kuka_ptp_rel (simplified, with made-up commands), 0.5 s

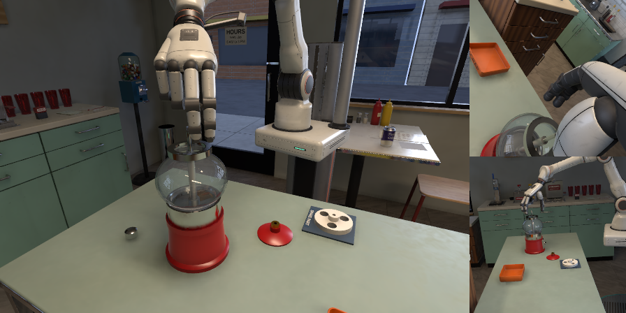R joints -1 15 93 20 56 -77, 675 125 318, 1 2 -100, 71 71 2, 108, tips 21 1 177, 34 131 178, 9 131 178, -14 57 94, -30 55 85. Torso joints 589. Base. Camera 1019 505 450, -70 -61 -38, -65 76 -1

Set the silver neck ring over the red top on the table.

PTP_REL {A1 1.00, A2 3.39, A3 -2.75, A4 -0.40, A5 -2.35, A6 3.81}
